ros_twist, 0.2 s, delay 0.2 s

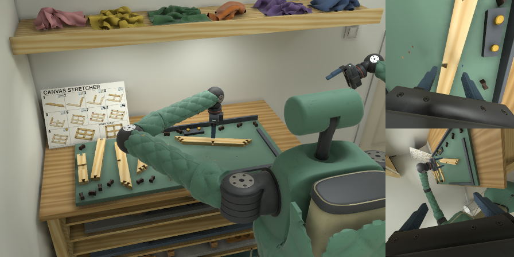R 632 -421 359, 3 86 -50, -10 -50 -86, 110. L 794 98 92, 0 0 -100, 95 -32 0, 59. Base. Camera -743 615 1168, 81 -22 -55, -25 -97 0

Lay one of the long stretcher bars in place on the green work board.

right_twist: {linear: {x: -0.003, y: 0.003, z: 0.003}, angular: {x: 0.00, y: 0.00, z: 0.00}}
right_gripper: {position: 0.110}
left_twist: {linear: {x: 0.001, y: 0.004, z: 0.001}, angular: {x: 0.00, y: 0.00, z: 0.00}}
left_gripper: {position: 0.059}
cmd_vel: {linear: {x: 0.000, y: 0.000}, angular: {z: 0.00}}
